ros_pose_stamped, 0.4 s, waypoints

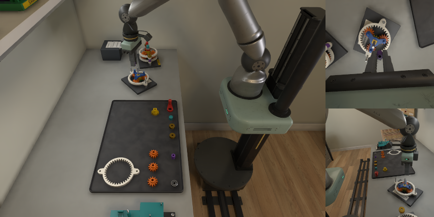R 578 -79 134, 0 0 -100, 33 94 0, 12. Base. Camera 441 762 662, 0 -71 -71, -100 0 1
pose: {position: {x: 0.5782, y: -0.0789, z: 0.1342}, orientation: {x: -0.170, y: -0.986, z: -0.002, w: 0.003}}
gripper: {position: 0.0123}
base: {forward: 0.0000, left: 0.0000, turn_left: 0.000}

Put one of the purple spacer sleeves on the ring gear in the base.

pose: {position: {x: 0.6054, y: -0.1395, z: 0.1166}, orientation: {x: -0.170, y: -0.985, z: -0.002, w: 0.001}}
gripper: {position: 0.0000}
base: {forward: 0.0000, left: -0.0001, turn_left: 0.000}
